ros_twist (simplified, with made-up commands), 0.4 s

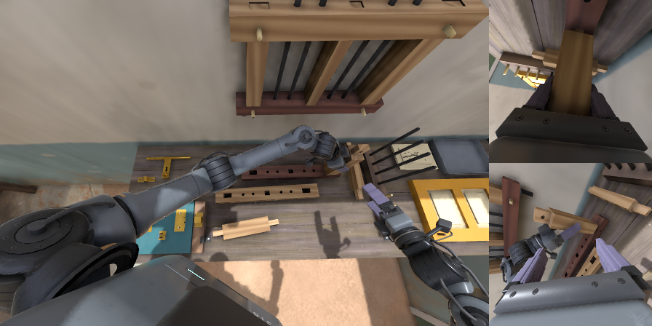R 473 -291 269, 69 50 -53, -8 -67 -74, 94. L 611 -208 169, 36 -61 -71, 86 51 0, 64. Base. Camera 207 26 812, 30 16 -94, 48 -88 0

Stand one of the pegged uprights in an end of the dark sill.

right_twist: {linear: {x: 0.000, y: 0.000, z: 0.000}, angular: {x: 0.00, y: 0.00, z: 0.00}}
right_gripper: {position: 0.094}
left_twist: {linear: {x: 0.000, y: 0.000, z: -0.029}, angular: {x: 0.00, y: 0.00, z: 0.00}}
left_gripper: {position: 0.082}
cmd_vel: {linear: {x: 0.000, y: 0.000}, angular: {z: 0.000}}
